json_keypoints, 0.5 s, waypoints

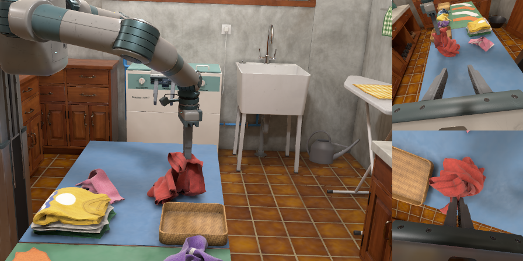R 593 -158 937, 1 0 -100, -21 98 0, 5. L 479 234 1026, 0 -82 -57, -100 -1 0, 56. Base. Camera 614 -1608 1476, 0 96 -30, 100 1 3
{"right": {"points": [591.7, -158.3, 1057.3, 595.2, -170.6, 937.4, 589.9, -146.3, 937.3]}, "left": {"points": [478.7, 332.8, 1094.8, 441.3, 233.9, 1026.6, 517.1, 234.4, 1026.3]}, "base": [0.0, 0.0, 0.000]}

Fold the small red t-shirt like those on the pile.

{"right": {"points": [570.8, -132.0, 1152.8, 584.9, -131.5, 1032.9, 572.3, -108.5, 1034.4]}, "left": {"points": [478.6, 332.6, 1095.0, 441.2, 233.7, 1026.7, 517.0, 234.3, 1026.4]}, "base": [-0.1, 0.1, 0.000]}
